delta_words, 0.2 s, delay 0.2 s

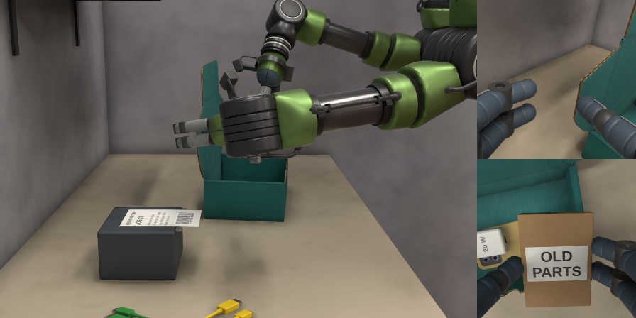R 50 212 1224, -16 99 3, 22 0 98, 53, tips 0 -35 145, 12 36 147, -12 34 147. L -69 180 952, -62 22 75, 77 0 64, 33, tips 0 25 145, 12 -25 146, -12 -24 147. Base. Camera 363, 0 23 97, 100 0 0

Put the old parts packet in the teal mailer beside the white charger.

R left 11 down 58 near 32 ccw 10 tipright 1 close 14t500507499i500492499m500493499 L up 1t500500500i500500500m500500500 B500500500
